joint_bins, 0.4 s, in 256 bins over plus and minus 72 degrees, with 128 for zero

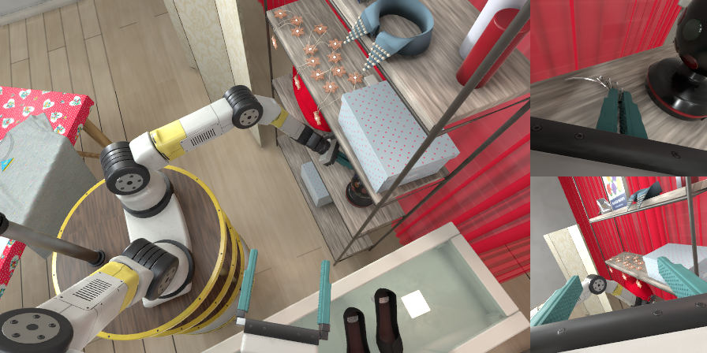R joints -40 -17 -86 104 59 98 75, 409 -318 689, 50 87 -7, 86 -50 -7, 110. L joints 7 81 -3 68 109 38 30, 846 52 24, 64 -57 -52, -67 -74 0, 6. Camera 378 -402 1240, 9 41 -91, 93 -36 -8

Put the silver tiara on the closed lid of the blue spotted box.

128 128 128 128 128 128 128 255 128 127 128 130 128 128 128 2
